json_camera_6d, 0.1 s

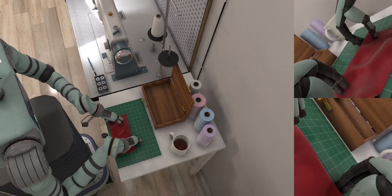R -70 226 1209, -1 46 89, 86 -45 25, 30, tips 13 18 104, 18 61 105, 3 61 106. L -154 126 1254, 20 47 86, -97 -2 24, 30, tips 13 -18 104, 18 -61 105, 3 -60 105. Base. Camera 1195, 1 -46 -89
{"right": {"position": [-0.070, 0.226, 1.209], "rotation": [-0.513, -0.764, 0.392, 0.858, -0.449, 0.247], "gripper": 0.030, "thumb": [0.013, 0.018, 0.104], "index": [0.018, 0.061, 0.105], "middle": [0.003, 0.061, 0.106]}, "left": {"position": [-0.154, 0.126, 1.254], "rotation": [-0.135, 0.880, -0.455, -0.971, -0.025, 0.239], "gripper": 0.030, "thumb": [0.013, -0.018, 0.104], "index": [0.018, -0.061, 0.105], "middle": [0.003, -0.060, 0.105]}, "base": [0.000, 0.000, 0.000]}

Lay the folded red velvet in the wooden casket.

{"right": {"position": [-0.070, 0.226, 1.209], "rotation": [-0.514, -0.763, 0.391, 0.858, -0.451, 0.247], "gripper": 0.030, "thumb": [0.012, 0.018, 0.105], "index": [0.018, 0.061, 0.106], "middle": [0.003, 0.061, 0.106]}, "left": {"position": [-0.155, 0.121, 1.260], "rotation": [-0.134, 0.881, -0.453, -0.971, -0.025, 0.238], "gripper": 0.031, "thumb": [0.013, -0.018, 0.104], "index": [0.018, -0.061, 0.105], "middle": [0.003, -0.060, 0.105]}, "base": [0.000, 0.000, 0.000]}
